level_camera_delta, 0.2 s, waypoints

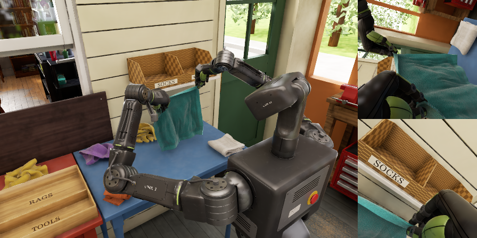R 88 390 1086, -13 94 32, -45 -34 83, 0, tips 19 41 125, 22 56 127, 5 42 121, -12 47 122, -28 49 109. L -94 453 959, -19 77 61, -85 19 -50, 0, tips 17 -42 125, 25 -56 127, 5 -51 127, -13 -56 125, -28 -49 110. Base. Camera 1536, -1 46 89, 100 2 0

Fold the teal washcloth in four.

R506508503497498499500t500533483i498477490m500499499r500501500l500501500 L489491498492509491500t502469484i494521490m500513493r501510495l500500500 B500500500
